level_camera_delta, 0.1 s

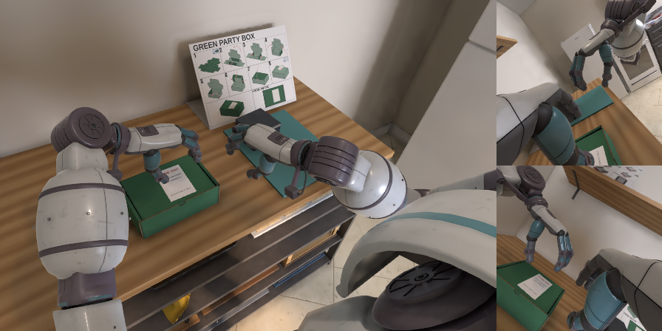R 40 578 591, -36 87 33, -63 -49 60, 56, tips 21 21 153, 30 95 154, 6 99 155. L -117 598 578, 27 94 21, -74 34 -58, 72, tips 22 -11 153, 30 -104 155, 6 -104 154. Base. Camera 1650, 7 71 70, 100 -9 0

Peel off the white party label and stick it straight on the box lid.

R522488523500500499501t500499500i500501500m500498500 L467476460501493502499t500500500i500500500m501501501 B500500500
